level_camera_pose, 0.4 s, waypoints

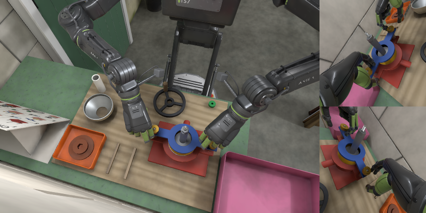R -69 646 251, 1 100 0, 32 0 -95, 42, tips 15 19 124, 24 76 125, 6 76 125, -10 40 66, -21 39 59. L 150 644 218, 0 100 0, 77 0 64, 43, tips 15 -19 124, 24 -76 125, 6 -78 126, -10 -40 66, -22 -39 59. Base. Camera 787, -3 89 46, 100 3 0
R483662313501600500532500405042t500500500i500500500m500500500r500500500l500500500 L537661304500600500577500564043t500500500i500500500m500500500r500500500l500500500 B500500500

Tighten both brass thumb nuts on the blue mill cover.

R493661308501600500532500405040t500500501i500498500 L537661294501600500577499563042i500501500m501503499 B499499500
